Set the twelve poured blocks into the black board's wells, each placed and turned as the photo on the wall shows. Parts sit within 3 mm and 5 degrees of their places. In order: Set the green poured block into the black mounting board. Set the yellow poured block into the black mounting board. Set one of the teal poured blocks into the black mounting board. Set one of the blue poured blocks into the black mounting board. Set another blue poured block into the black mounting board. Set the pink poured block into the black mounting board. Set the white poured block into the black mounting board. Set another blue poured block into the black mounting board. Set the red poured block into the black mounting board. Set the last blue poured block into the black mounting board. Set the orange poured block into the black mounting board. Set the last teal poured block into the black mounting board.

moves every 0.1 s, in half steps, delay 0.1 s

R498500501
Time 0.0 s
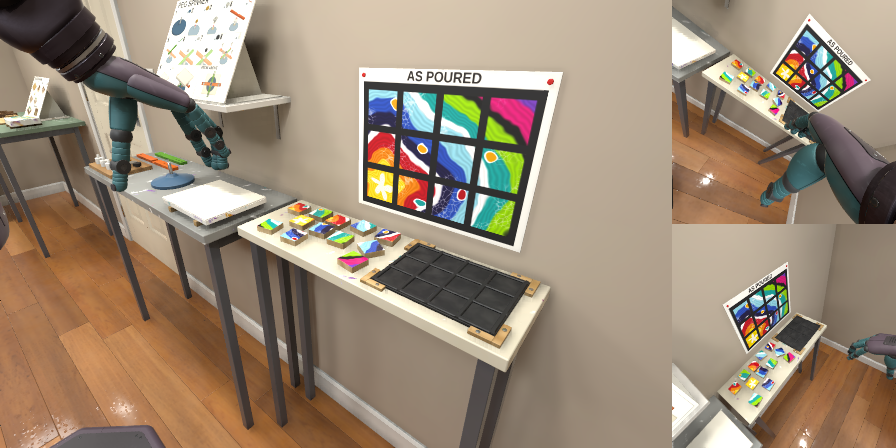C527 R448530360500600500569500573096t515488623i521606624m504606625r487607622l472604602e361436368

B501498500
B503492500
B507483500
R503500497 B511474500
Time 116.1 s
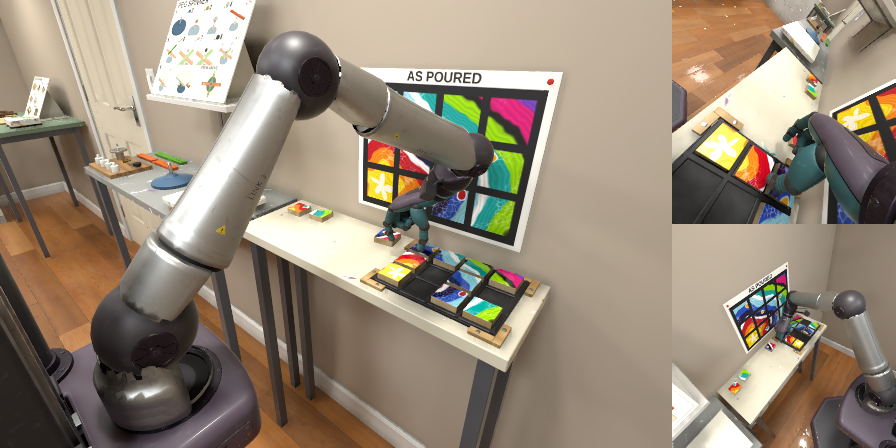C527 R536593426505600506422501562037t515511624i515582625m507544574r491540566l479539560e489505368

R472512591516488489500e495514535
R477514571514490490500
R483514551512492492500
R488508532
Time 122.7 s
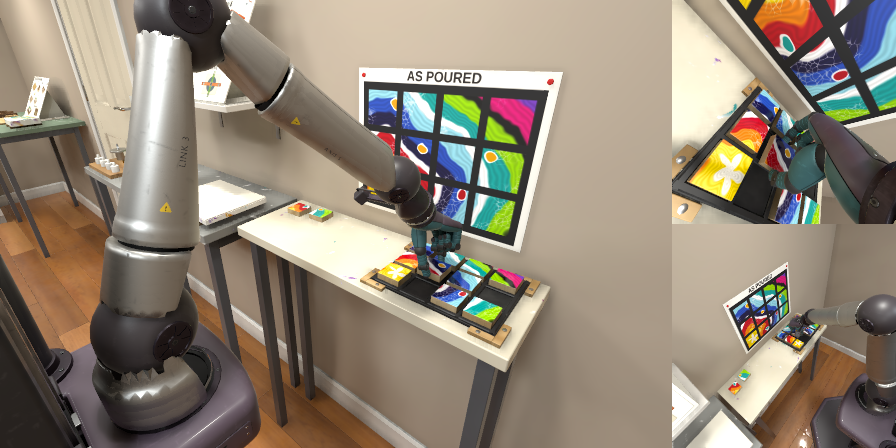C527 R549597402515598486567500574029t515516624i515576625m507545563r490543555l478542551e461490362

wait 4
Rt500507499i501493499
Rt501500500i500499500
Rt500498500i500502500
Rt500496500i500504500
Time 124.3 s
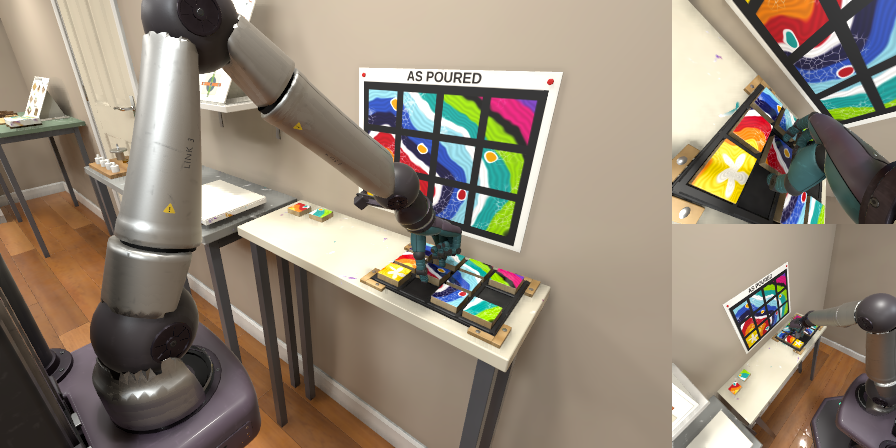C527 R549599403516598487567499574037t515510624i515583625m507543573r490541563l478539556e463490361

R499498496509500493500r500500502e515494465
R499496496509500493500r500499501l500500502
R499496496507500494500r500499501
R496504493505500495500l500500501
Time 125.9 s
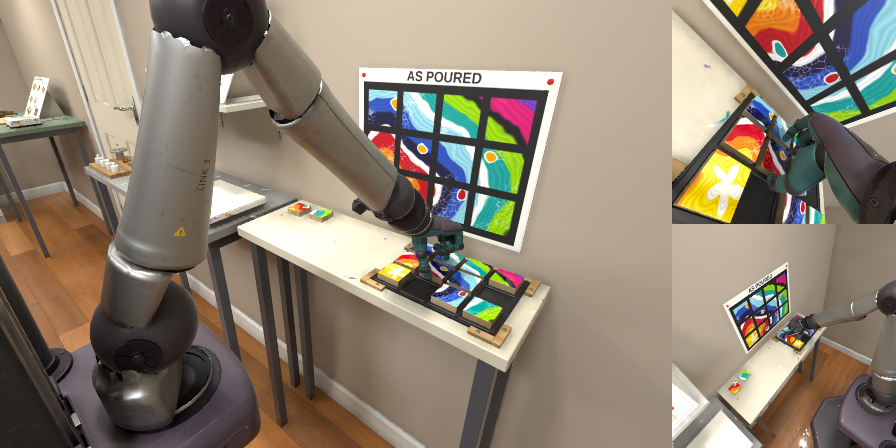C527 R551598405525597497567485573037t515510624i515583625m507543574r490540566l478539559e474490343

R498488499
R498480499
R498472501499498498500e452490543
R490470509500488500500
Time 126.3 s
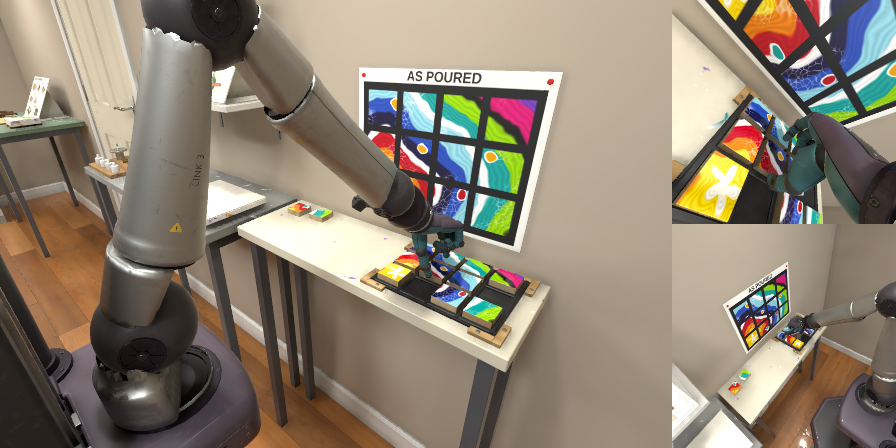C527 R551596405525597497567485573037t515511624i515583625m507543574r490540566l478539559e471489345

R479472521501478502500
R462478536499466504500
R447482555499458504500
R432486574497454505500
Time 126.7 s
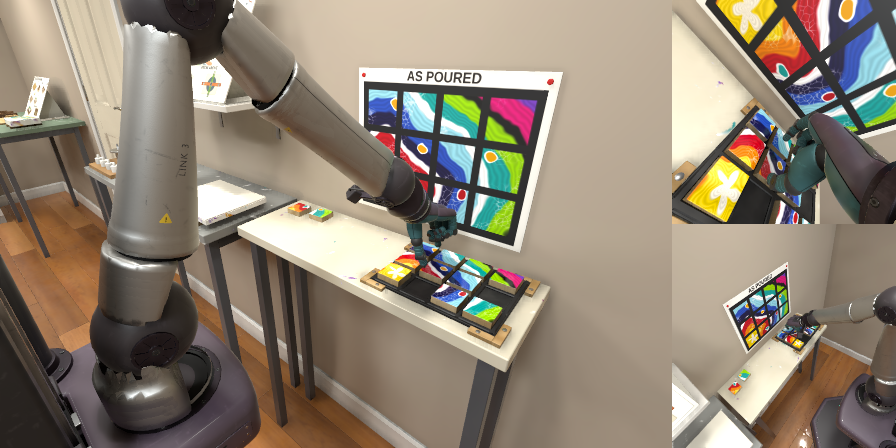C527 R547591409524597500556486582037t515511624i515583625m507543574r490540566l478539559e465488349

R420490585498452507500
R410494594498450507500
R408496599498450507500
R406496600497450505500e501508531
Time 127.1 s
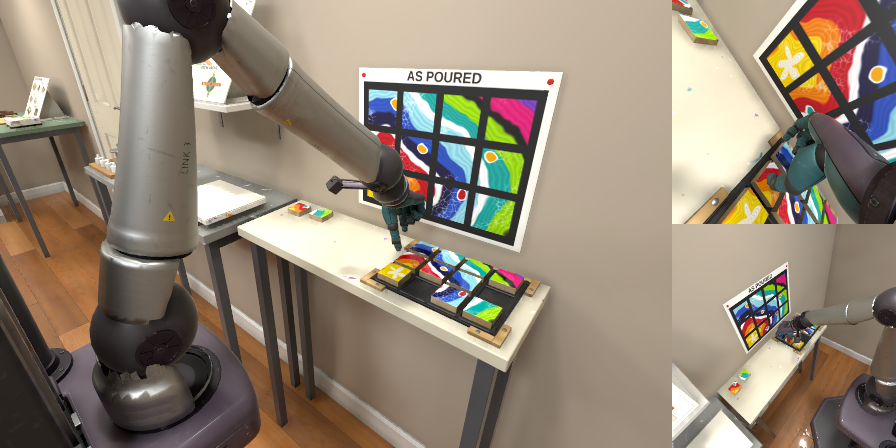C527 R531590427519598505528489596037t515511624i515583625m507543574r490540566l478539559e463488352

R404498602497452505500
R404498602497452505500
R404498602497452505500
R406498602495450505500
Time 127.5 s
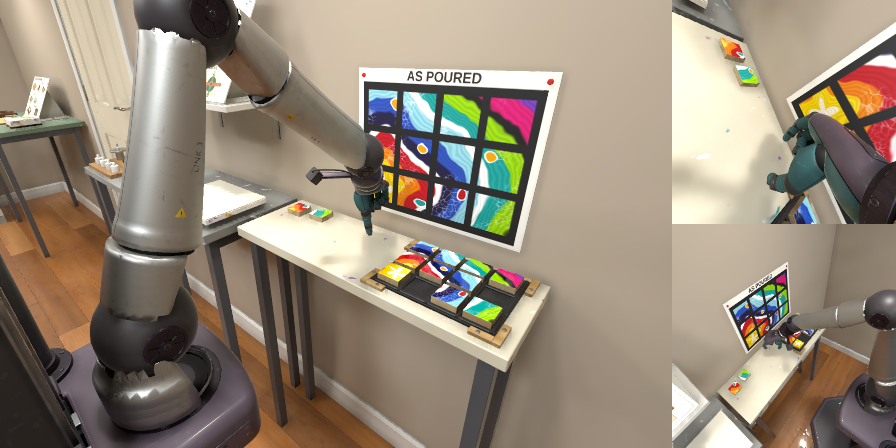C527 R517590443515599508503492600037t515511624i515583625m507543574r490540566l478539559e464489357

R406498602495450504500
R406498602495452504500
R404500600497452503500
R404502602497452503500e508536573
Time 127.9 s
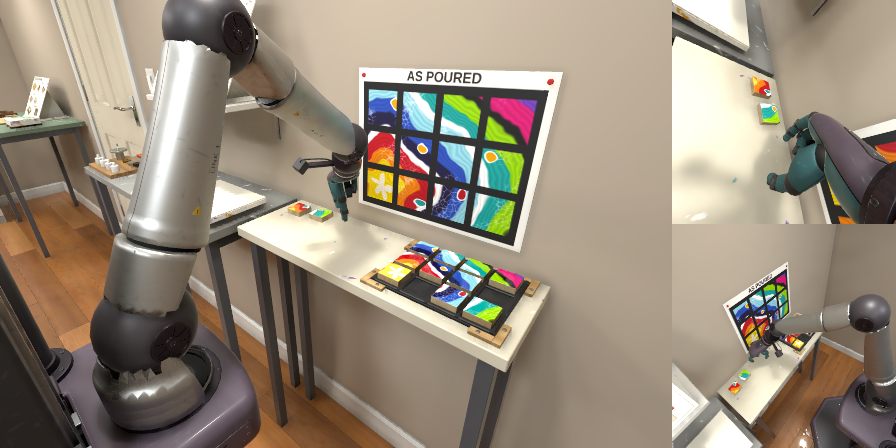C527 R501590460511599508474495596037t515511624i515583625m507543574r490540566l478539559e466493365

R406504602495452504500
R410510599494452502500
R416516591494452502500
R426520577496452501500
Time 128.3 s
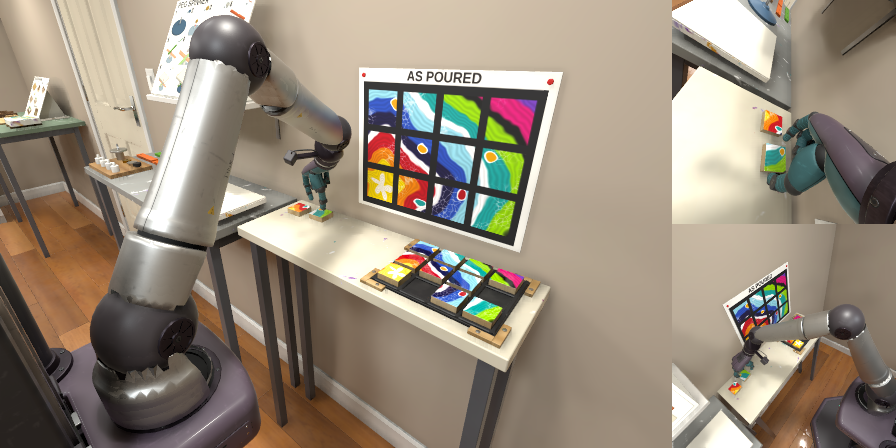C527 R483592480507600507445498583037t515511624i515583625m507543574r490540566l478539559e468502382

R440522565496454501500
R456520548496462501500
R468516532498472501500
R482510518500484500500
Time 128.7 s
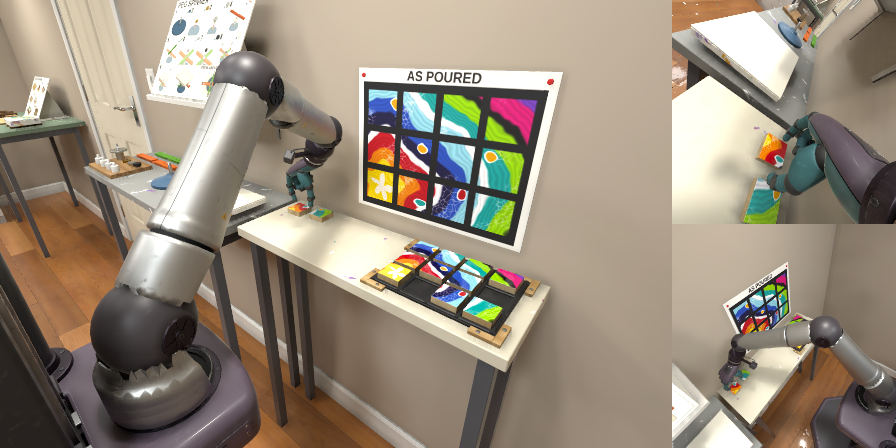C527 R475595489505600505428500569037t515511624i515583625m507543574r490540566l478539559e469510391

R490504507500492500500
R496502501
R498502499
hold
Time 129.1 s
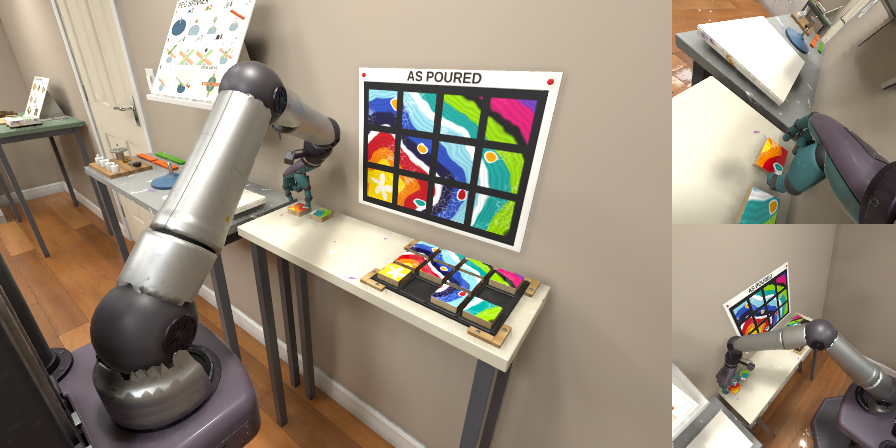C527 R473596491505600505424500565037t515511624i515583625m507543574r490540566l478539559e470513394

hold
R501498498
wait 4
R501498498
hold
hold
R499510496
R499520496
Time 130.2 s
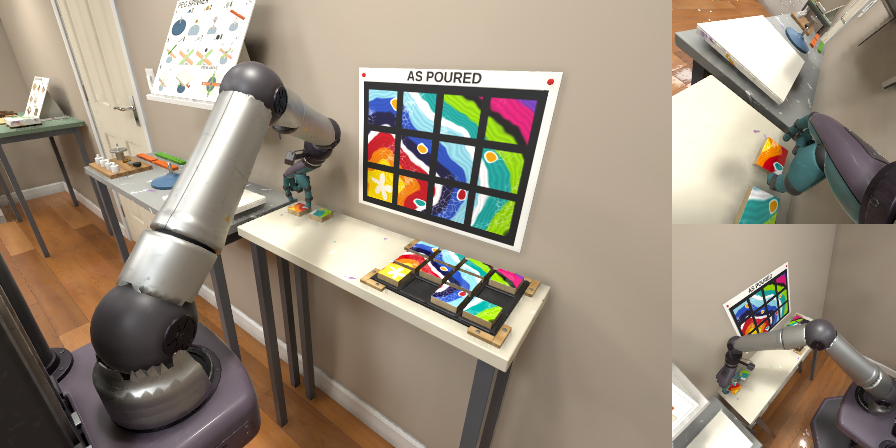C527 R473597491505600505424500565037t515511624i515583625m507543574r490540566l478539559e470513394

R499526496
R499522496
R499514496
hold
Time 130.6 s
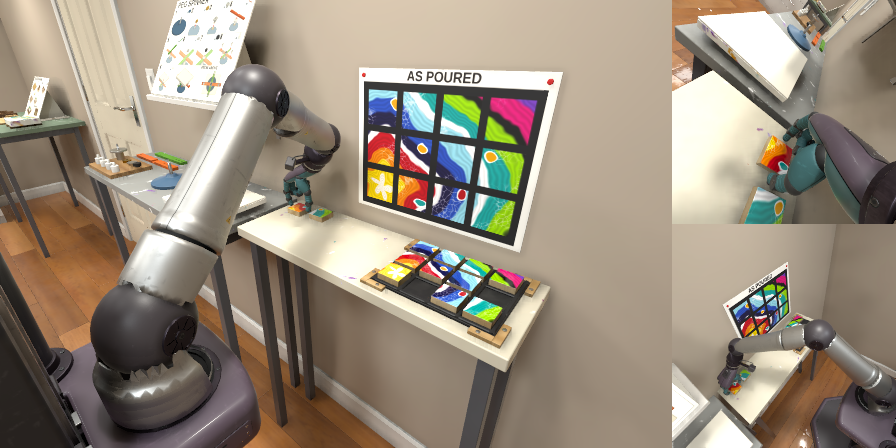C527 R473601491505600505424500565037t515511624i515583625m507543574r490540566l478539559e471515395

hold
hold
Rt500505500i500495500
hold
Ri500495500
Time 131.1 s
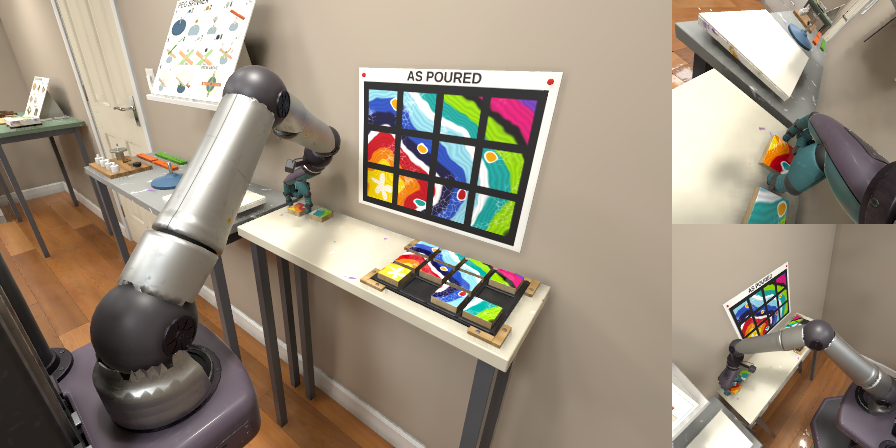C527 R473602491505600505424500565033t515514624i515580625m507543574r490540566l478539559e471515395

Rt500504500i500495500
Rt500502500i500497500
Rt501507499i501493499m500500499r500500498l501500499
Rt501512498i502489498m500500497r500500497l501500497
Rt500512498i501488498r500500497
R501496498t500514498i501487498m500500497r500500497l501500497
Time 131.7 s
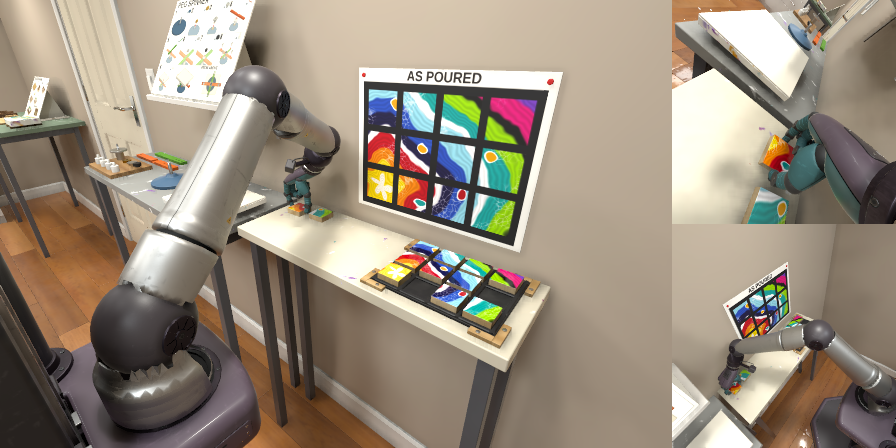C527 R473601491505600505424500565028t515516624i515576625m507543571r490540563l479539557e471515395

R501490498m500500497r500500497
R501482498m500500497r500500497l500500498
R499474498t501513498m500500497r500500497l500500498
R501468496
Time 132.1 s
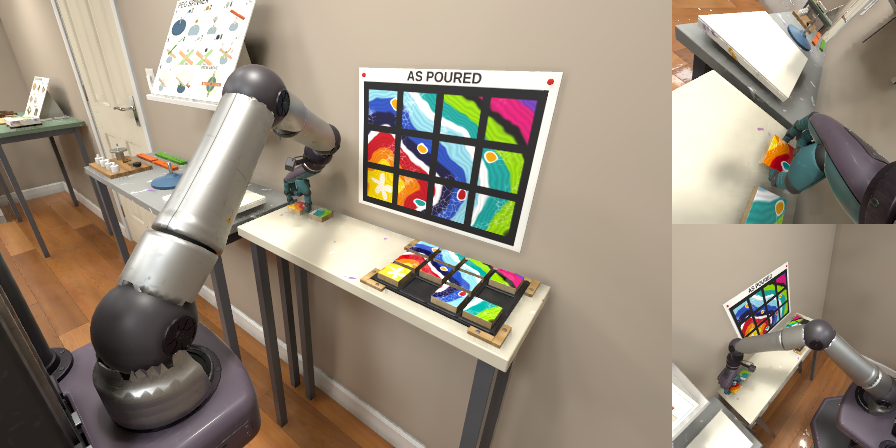C527 R473600491505600505424500565028t515516624i515576625m507544568r490540560l479539555e471514395

R506462486501508502500m500500497r500501497l500501498
R515460473501520502500e483464470
R529462454500532500500m500500497
R538466437500538500500m500501498r499501499l500501499
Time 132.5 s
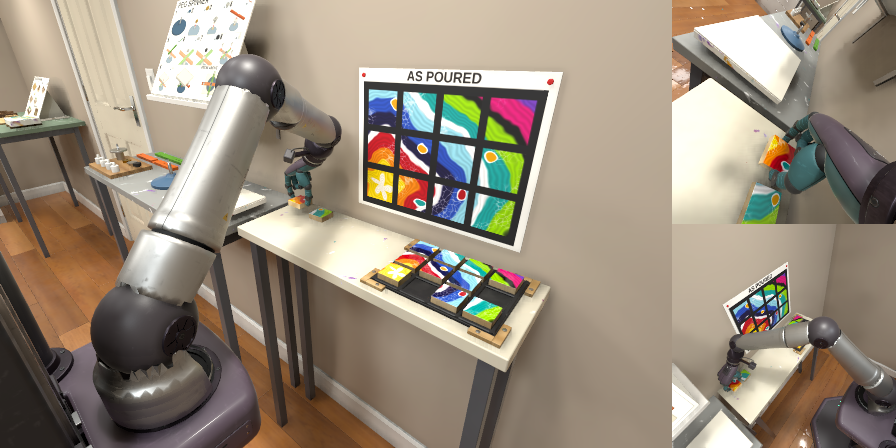C527 R475593487505600505431500572028t515516624i515576625m507544564r490541557l479540552e468508390

R554474418500542500500
R564482405500544500500
R568490395500544500500t502513498r500502499l500501499
R569494391500544500500
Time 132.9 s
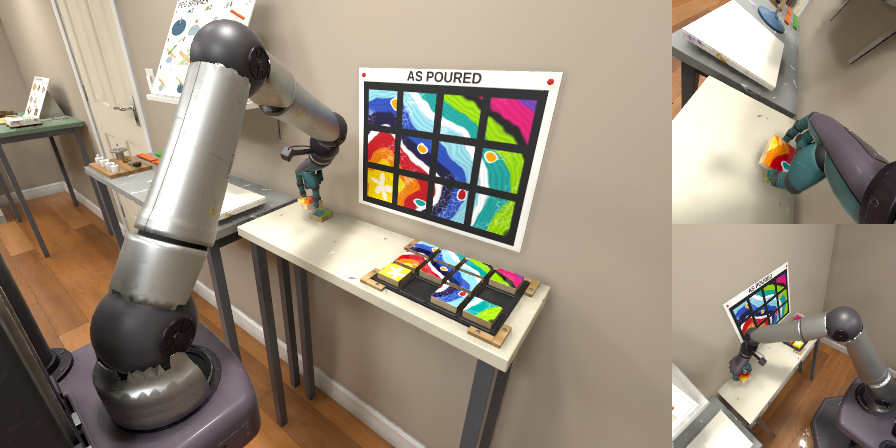C527 R484590475506600504448500586029t515516624i515576625m507545563r490541557l478541551e466501380

R572498388499544498500
R572498388499544498500
R572500388500544500500
R572498388500544500500
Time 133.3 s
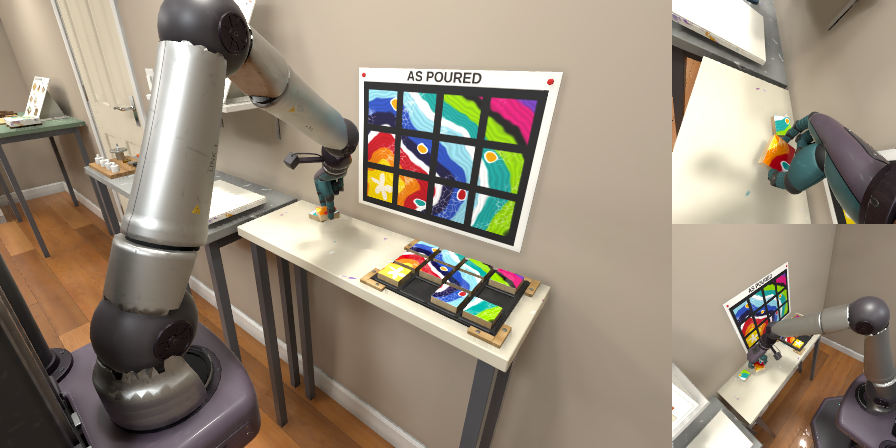C527 R496590456507600503472499596029t516516624i515576625m507545563r490543556l478542551e464493367

R574498387500544500500
R572498388498544501500
R572500388498544501500e473484458
R572500388498544501500e475486463
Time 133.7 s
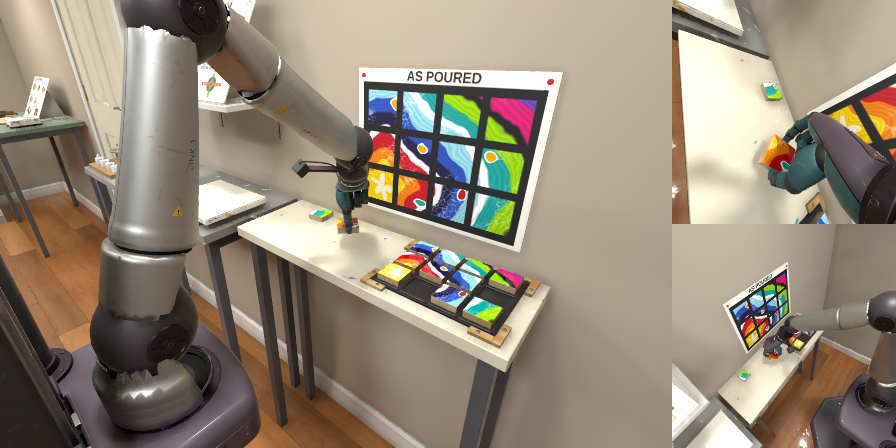C527 R508590437507600501498499600029t516516624i515576625m507545563r490543556l478542551e461488356

R572498388500544500500
R572498390499544498500
R572502390499544498500
R572504390498544501500
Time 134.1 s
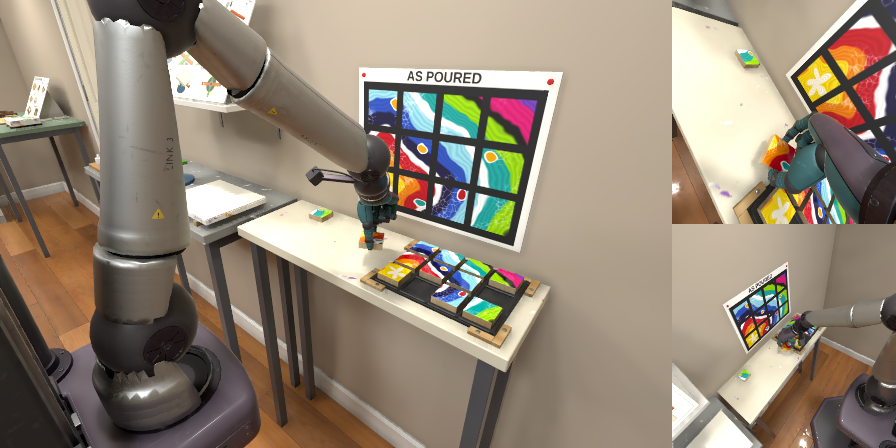C527 R522590416507600499528499596029t516516624i515576625m507545563r490543556l478542551e457486349

R569508393498546501500
R565512398500544500500
R556514413499544498500t499513498
R547516426499542498500
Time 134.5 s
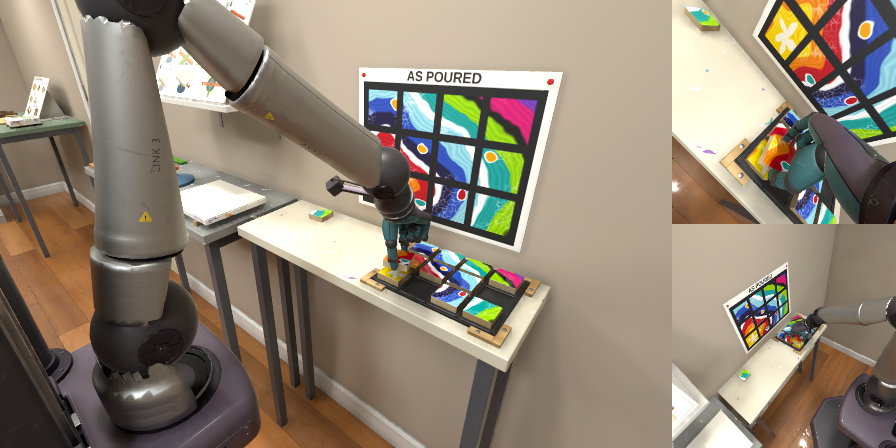C527 R533591401506600497549500587029t516516624i515576625m507545563r490543556l478542551e456486347

R535516446500534500500
R524514460500526500500
R514510477500516500500
hold
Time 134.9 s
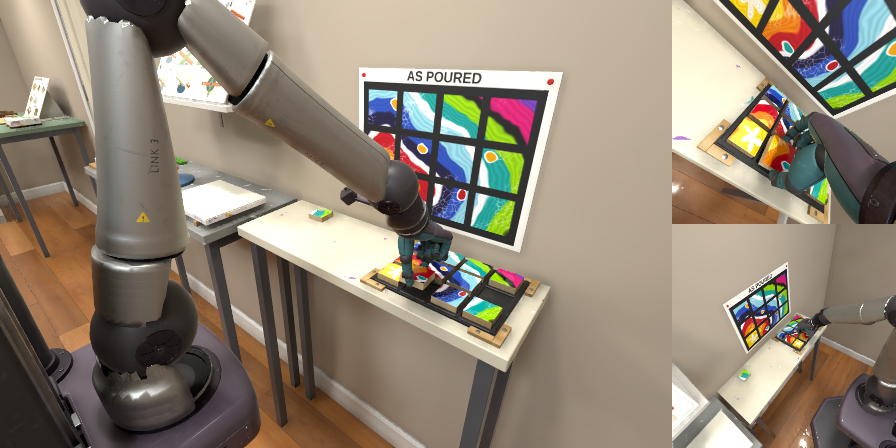C527 R539594392505600496566500575029t515517624i515576625m507545563r490543556l478542551e458486347

R503502495t502513498
R499502498
hold
hold
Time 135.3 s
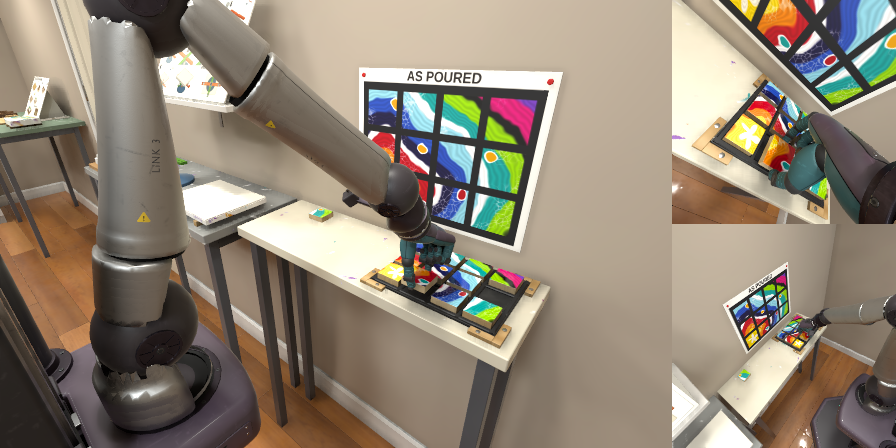C527 R539595391505600496567500574029t515517624i515576625m507545563r490543556l478542551e458486347

R499500498
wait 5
R498500499
hold
hold
hold
R499510498
R499520498
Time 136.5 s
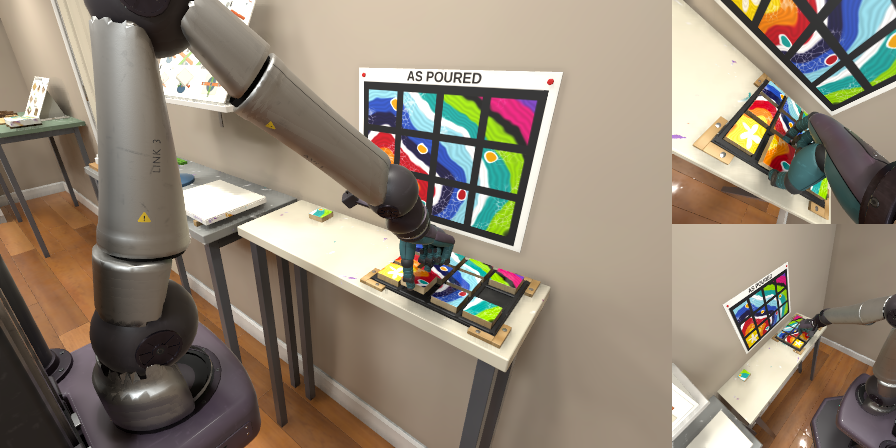C527 R539595391505600496567500574029t516517624i515576625m507545563r490543556l478542551e458486347

R499524496501500502500
R499518498
hold
hold
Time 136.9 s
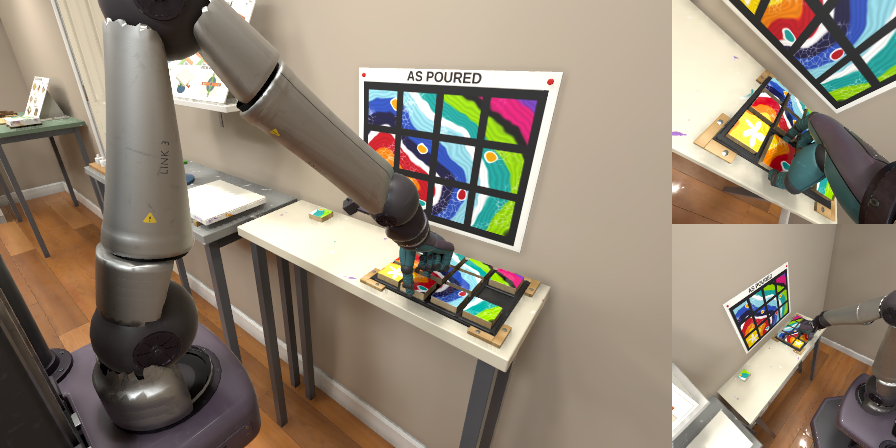C527 R539599391504600496567500574029t516517624i515576625m507545563r490543556l478542551e461487348

hold
hold
Rt500507499i500493499
R499500498t500499500i500499500
Rt500498500i500502500
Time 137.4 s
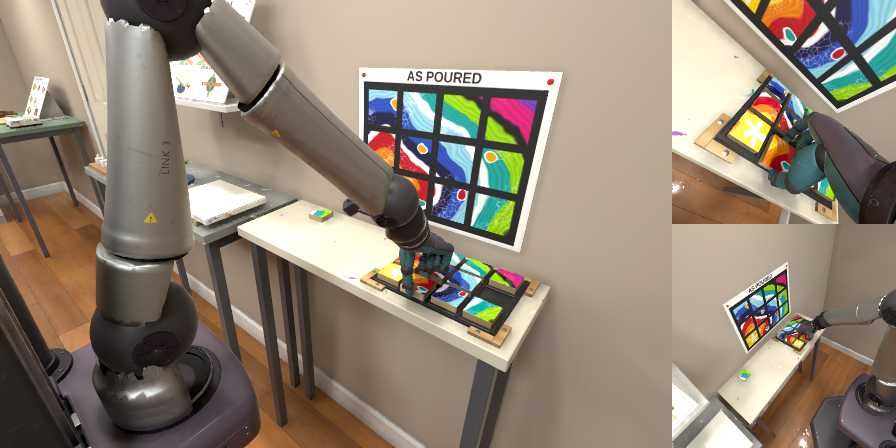C527 R539599391504600496567500574029t515516624i515577625m507545563r490543556l478542551e461487348

Rt500496500i500504500
Rt500496500i500504500
Rt500497500
Ri500502500m500499505r500498504l501498504
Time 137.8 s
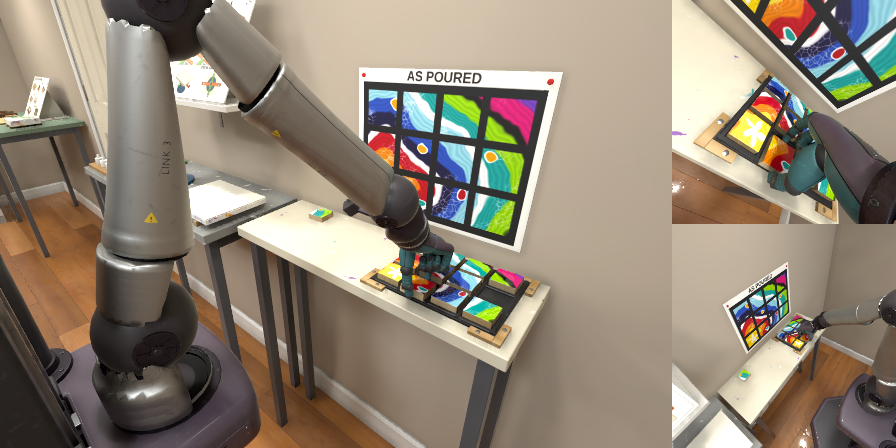C527 R539599391504600496567500574035t515512624i515580625m507545563r490543556l478542551e461487348

Rm500500506r500499504l500499503
R498496499505500496500m500500506r500498506l501498506
R495494497512500490500m500500506r500500504l500499503
R495490495518500484500r500500503l500500503
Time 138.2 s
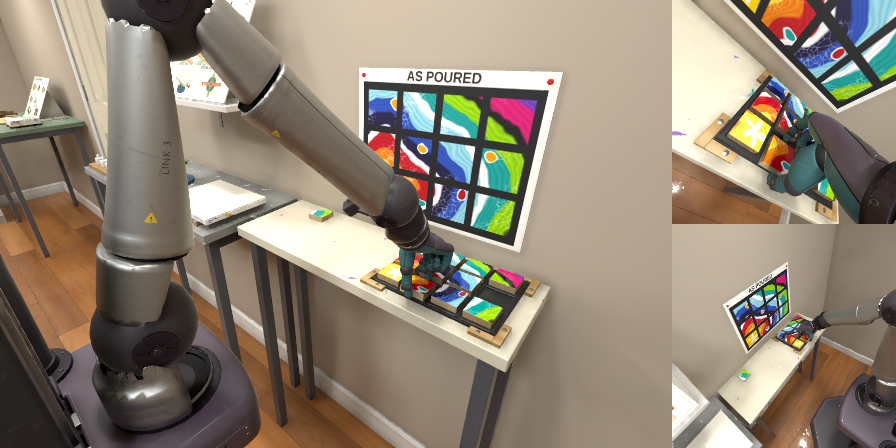C527 R539599391505600497567499574037t515511624i515582625m507544569r490541560l478540555e461487347

R496490495518500482500m499500503r500500502l500500502
R504492499513500486500r500500502
R510496507m500500501r500500502l501500501
R514498513l501500501
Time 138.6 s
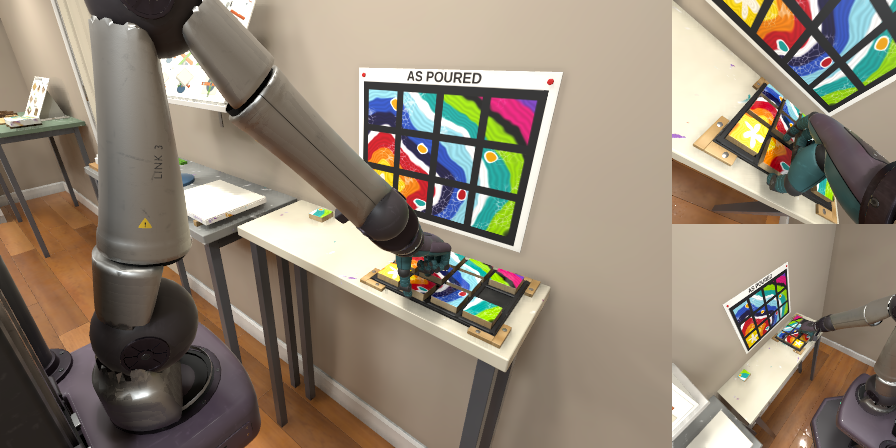C527 R539598391513599506566487574037t515511624i515582625m506544574r490541564l478539558e461486342

R512498511r500499501
R506498507r500499501
R503498503
hold
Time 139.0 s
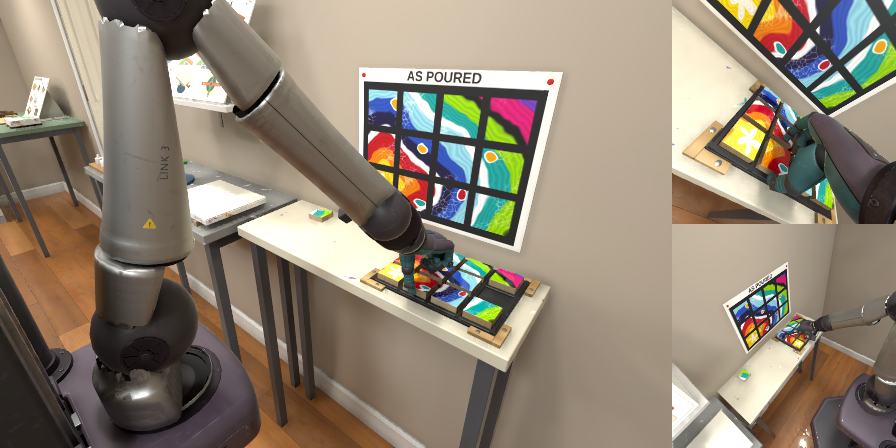C527 R541598393515599507566485574037t515511624i515582625m506544574r490540566l479539559e463486343

hold
hold
R499492498
R499486498
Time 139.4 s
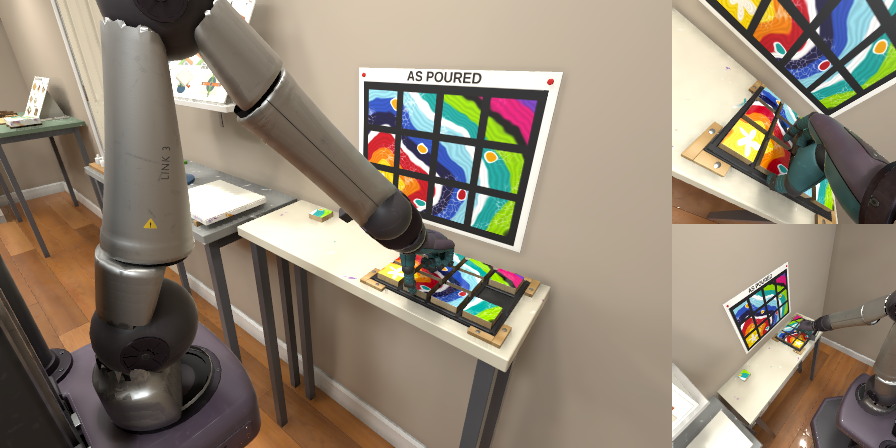C527 R541598394515599507566485574037t515511624i515582625m506544574r490540566l479539559e463486343

R499478498
R498472501
R492472509500490500500
R485476521498478501500
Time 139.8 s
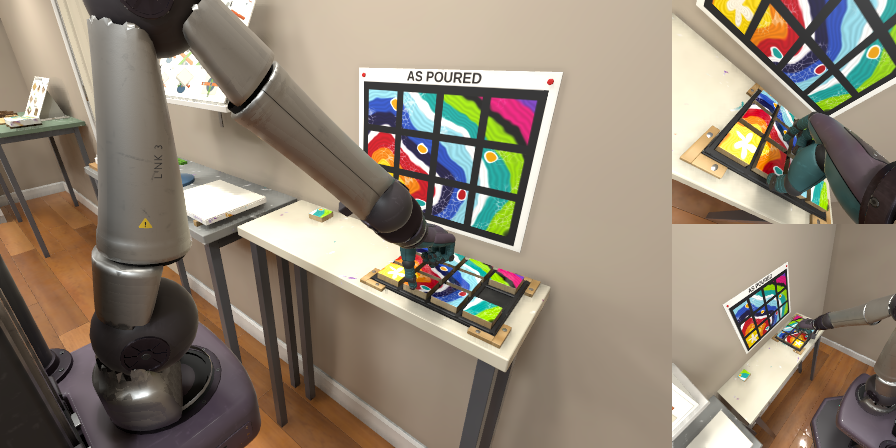C527 R541594394515599507566485574037t515511624i515582625m506544574r490540566l479539559e461486342

R474480539496466501500
R464484556496458501500
R455486575496454501500
R446490588496452501500
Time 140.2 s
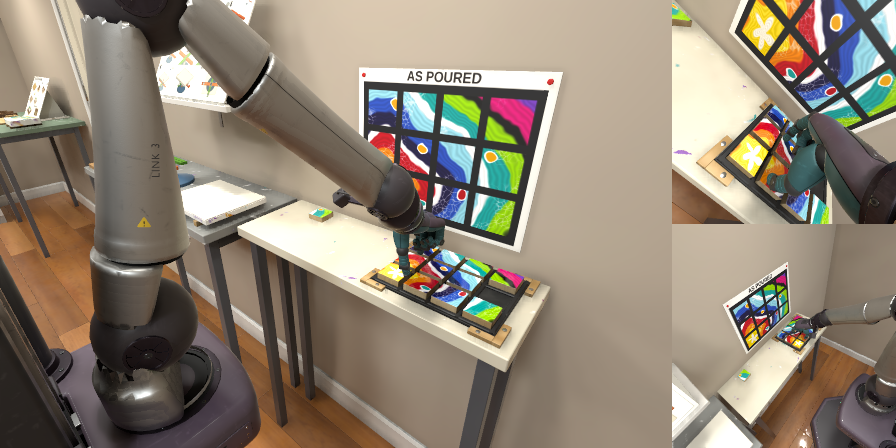C527 R536591403513599508547487587037t515511624i515582625m506544574r490540566l479539559e459486343

R441494598494452500500
R437498601494452500500
R436498604496450499500
R436498604498450499500
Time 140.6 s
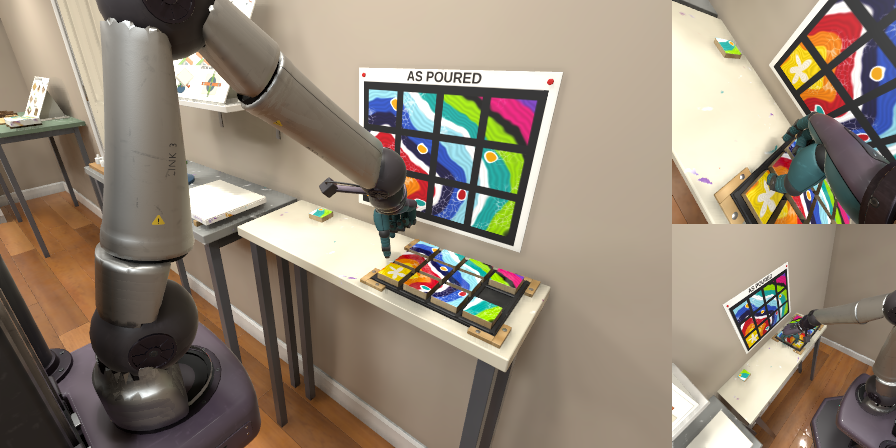C527 R525590420510599507520491598037t515511624i515582625m506544574r490540566l479539559e462487347

R436498604498450499500
R436498604497452497500
R434498604497452497500
R436498604497452497500
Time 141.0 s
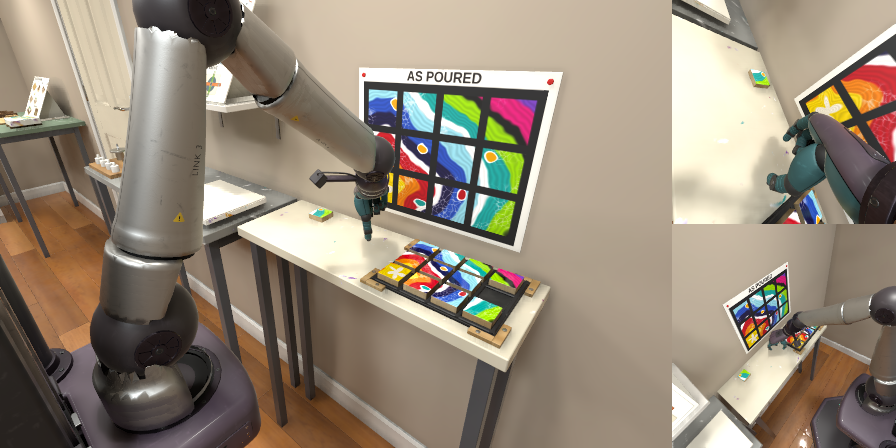C527 R516590436510599508494493600037t515511624i515582625m506544574r490540566l479539559e466489352

R436498604497452497500
R436498604497452497500
R436502604497450497500
R436504604497450497500
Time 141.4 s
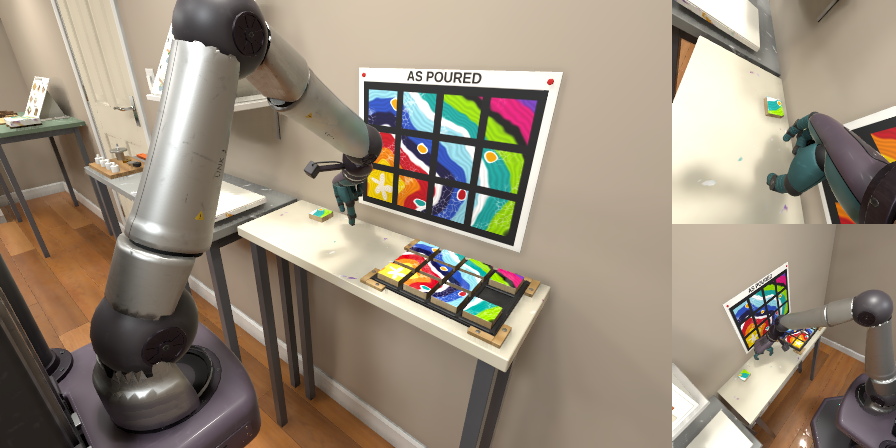C527 R503590457509599508462496593037t515511624i515582625m506544574r490540566l479539559e471494364

R439510599497452497500
R442516594499452496500
R450520579499452496500
R460522565501454496500
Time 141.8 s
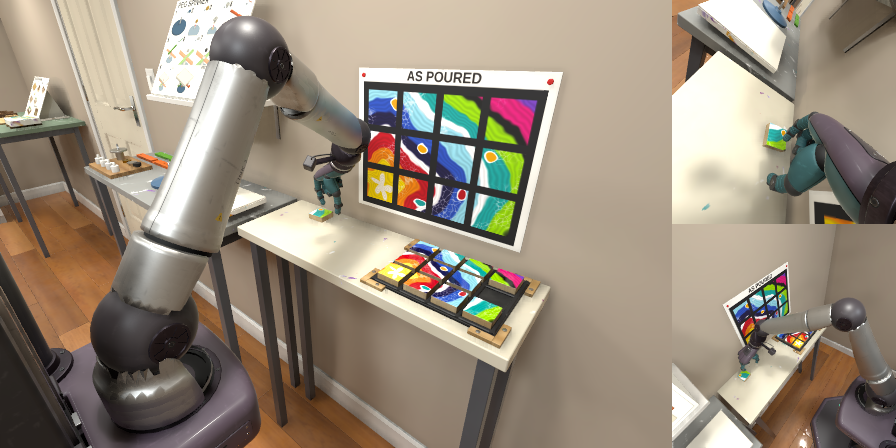C527 R494592472509599509440498580037t515511624i515582625m506544574r490540566l479539559e475500374

R470520548501462496500
R480518531501472498500
R486512516500484500500
R494504508500492500500
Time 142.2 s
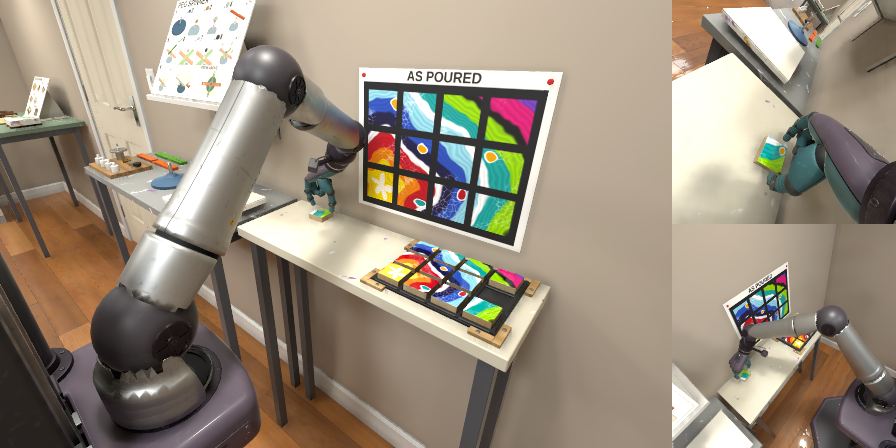C527 R489596480509599511424500565037t515511624i515582625m506544574r490540566l479539559e478508384

R497502503
R500500500
hold
hold
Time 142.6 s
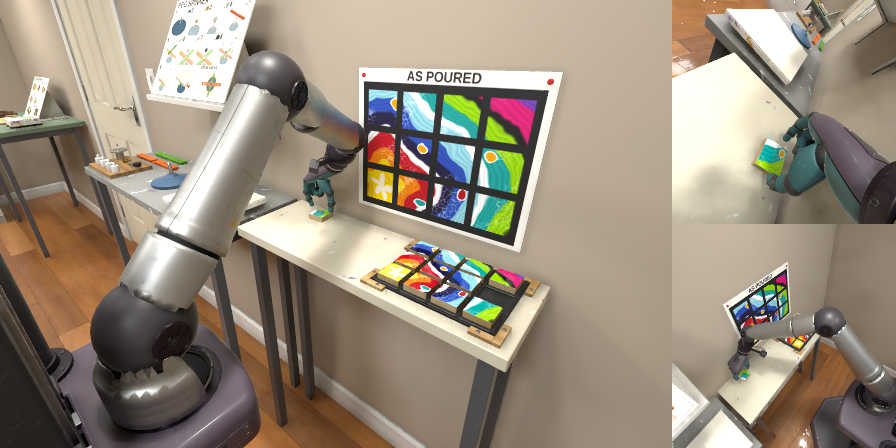C527 R489597481509599511423500564037t515511624i515582625m506544574r490540566l479539559e479510385

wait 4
R501498496
hold
hold
hold
R499510496500498500500
R499522496
R499526496
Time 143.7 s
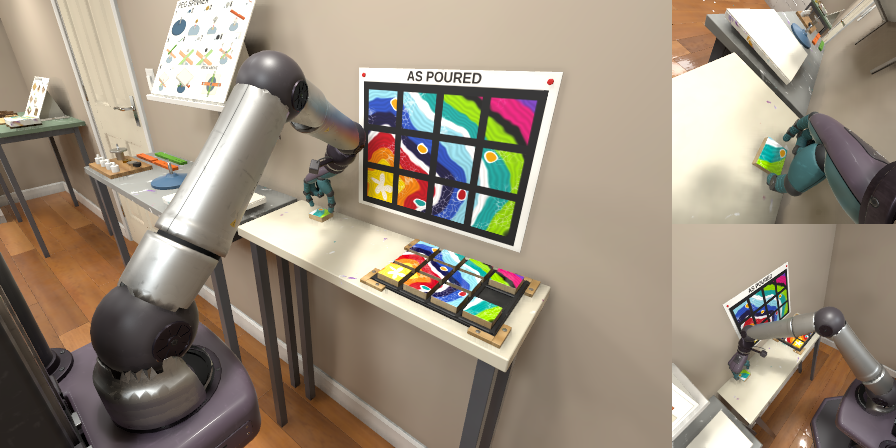C527 R489597481509599511423500564037t515511624i515582625m506544574r490540566l479539559e479510385

R499522498
R499512498
R499506496502500499500
hold
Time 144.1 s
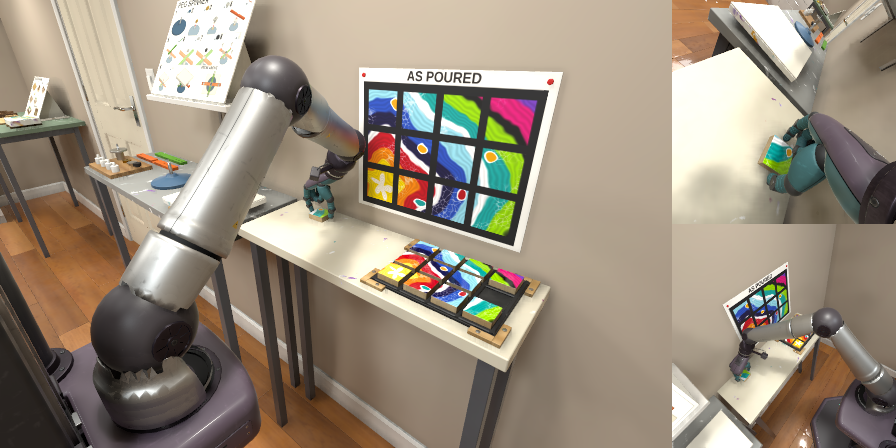C527 R489601481509599510422500563037t515511624i515582625m506544574r490540566l479539559e480511386

hold
hold
Rt499505500i500495500
hold
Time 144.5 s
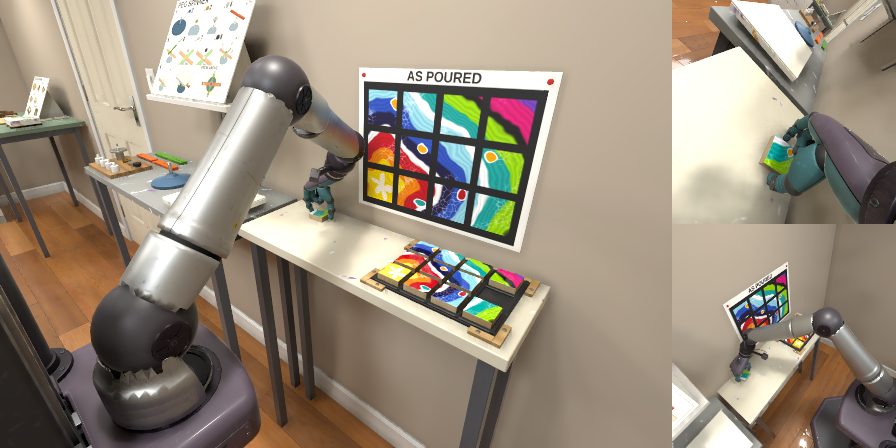C527 R489602481509599511422500563035t515512624i515581625m506544574r490540566l479539559e480511386

Rt500505500i500495500
Rt500504500i500495500
Rt501502500i501497500
Rt501507499i501493499m500500498r500500498l500500499
Rt501512498i502489498m500500497r500500497l500500497
Rt500512498i501488498m500500497r500500497
R501496498t500513498i501487498m500500497r500500497l501501497
